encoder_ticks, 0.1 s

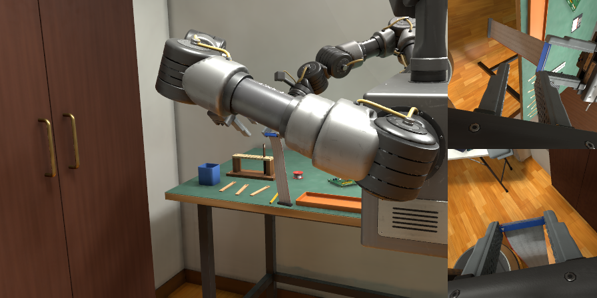R joints -23 117 22 129 -16 22 99, 454 -257 284, 30 73 -62, 90 -43 -6, 47. L joints 110 0 -91 75 -49 39 -13, 488 -174 315, -26 -65 -72, -26 -67 70, 30. Torso joints 678. Camera -42 1032 556, 44 -87 -22, -90 -44 -4
1788,3380,2293,3518,1863,2298,3174,47,3294,2043,1015,2903,1495,2496,1895,30,678

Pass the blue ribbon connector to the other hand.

1723,3406,2324,3516,1922,2262,3146,38,3286,2034,1022,2900,1501,2488,1901,30,678
